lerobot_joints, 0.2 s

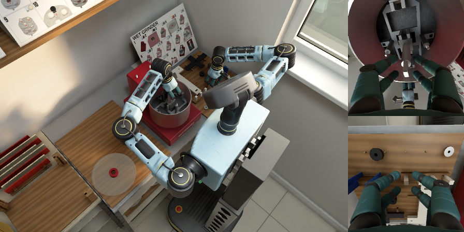R joints 70 98 -89 122 82 -73 -60, 336 -416 93, 0 0 -100, 9 100 0, 22, tips 19 -19 132, 19 19 131, -19 19 131, -19 -19 131. L joints 89 1 -80 83 -85 86 64, 405 -133 241, -8 -24 -97, 96 -29 -1, 32, tips 19 24 131, 19 -24 131, -19 -23 131, -19 23 131. Torso joints 754. Base. Camera -90 482 1311, 32 -41 -85, -78 -63 1
{"right_j1.pos": 70.4, "right_j2.pos": 98.1, "right_j3.pos": -88.8, "right_j4.pos": 122.2, "right_j5.pos": 82.2, "right_j6.pos": -73.3, "right_j7.pos": -59.6, "right_grip.pos": 20, "right_thumb_x.pos": 18.9, "right_thumb_y.pos": -19.3, "right_thumb_z.pos": 131.6, "right_index_x.pos": 18.6, "right_index_y.pos": 19.1, "right_index_z.pos": 131.1, "right_middle_x.pos": -18.6, "right_middle_y.pos": 19.0, "right_middle_z.pos": 131.1, "right_ring_x.pos": -18.6, "right_ring_y.pos": -18.9, "right_ring_z.pos": 131.0, "left_j1.pos": 89.5, "left_j2.pos": 1.3, "left_j3.pos": -80.2, "left_j4.pos": 82.5, "left_j5.pos": -85.3, "left_j6.pos": 86.3, "left_j7.pos": 64.4, "left_grip.pos": 29, "left_thumb_x.pos": 18.9, "left_thumb_y.pos": 24.1, "left_thumb_z.pos": 130.9, "left_index_x.pos": 18.6, "left_index_y.pos": -24.0, "left_index_z.pos": 131.2, "left_middle_x.pos": -18.6, "left_middle_y.pos": -23.4, "left_middle_z.pos": 130.8, "left_ring_x.pos": -18.6, "left_ring_y.pos": 23.1, "left_ring_z.pos": 130.6, "t1.pos": 754.2, "forward.pos": 0.0, "left.pos": 0.0, "turn_left.pos": 0.0}

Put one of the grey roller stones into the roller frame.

{"right_j1.pos": 70.4, "right_j2.pos": 98.2, "right_j3.pos": -88.8, "right_j4.pos": 122.2, "right_j5.pos": 82.1, "right_j6.pos": -73.3, "right_j7.pos": -59.6, "right_grip.pos": 20, "right_thumb_x.pos": 18.9, "right_thumb_y.pos": -19.3, "right_thumb_z.pos": 131.6, "right_index_x.pos": 18.6, "right_index_y.pos": 19.3, "right_index_z.pos": 131.0, "right_middle_x.pos": -18.6, "right_middle_y.pos": 19.2, "right_middle_z.pos": 131.0, "right_ring_x.pos": -18.6, "right_ring_y.pos": -19.1, "right_ring_z.pos": 131.0, "left_j1.pos": 90.1, "left_j2.pos": 1.2, "left_j3.pos": -79.6, "left_j4.pos": 82.3, "left_j5.pos": -84.7, "left_j6.pos": 87.0, "left_j7.pos": 64.6, "left_grip.pos": 28, "left_thumb_x.pos": 18.9, "left_thumb_y.pos": 24.0, "left_thumb_z.pos": 130.9, "left_index_x.pos": 18.6, "left_index_y.pos": -23.9, "left_index_z.pos": 131.2, "left_middle_x.pos": -18.6, "left_middle_y.pos": -24.0, "left_middle_z.pos": 130.8, "left_ring_x.pos": -18.6, "left_ring_y.pos": 23.9, "left_ring_z.pos": 130.6, "t1.pos": 754.2, "forward.pos": 0.0, "left.pos": 0.0, "turn_left.pos": 0.0}
